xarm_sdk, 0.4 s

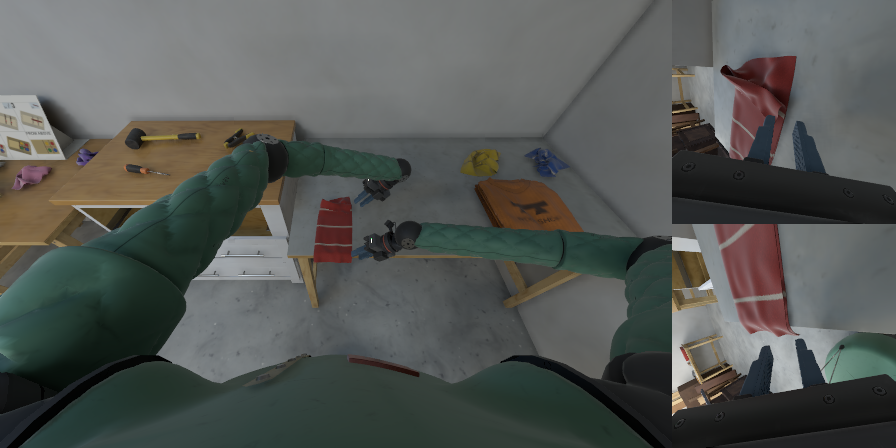R 534 -84 838, 7 69 -72, 5 -72 -69, 29. L 784 -105 844, -7 65 -76, 0 -76 -65, 24. Base. Head 0 53. Camera 140 -8 1553, 60 0 -80, 0 -100 -1
right.set_servo_cartesian([534.2, -84.3, 837.7, -136.1, -5.0, -0.8])
right.set_gripper_position(225)
left.set_servo_cartesian([784.5, -105.2, 844.2, -139.3, 3.2, 2.7])
left.set_gripper_position(185)
base.move(0.0, 0.0, 0.0)
head.move(0.0, 52.7)

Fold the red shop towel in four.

right.set_servo_cartesian([516.1, -96.6, 851.2, -140.3, -12.4, 4.6])
right.set_gripper_position(295)
left.set_servo_cartesian([782.2, -104.0, 873.4, -152.4, 3.7, 1.7])
left.set_gripper_position(220)
base.move(0.0, -0.1, 0.0)
head.move(-0.1, 52.6)
